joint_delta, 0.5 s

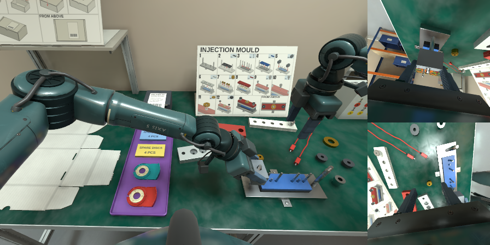R joints 107 59 -109 98 -82 85 -53, 469 -324 182, -1 0 -100, -100 0 1, 62. L joints 88 4 -110 93 -93 22 -1, 378 -203 107, -1 -74 -67, 100 -2 1, 58. Torso joints 373. Base. Head 0 43. Camera 112 0 526, 73 0 -68, 0 -100 0

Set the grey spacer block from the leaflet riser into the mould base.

R500500500499500500499500 L435486472449486469453490 B500500500
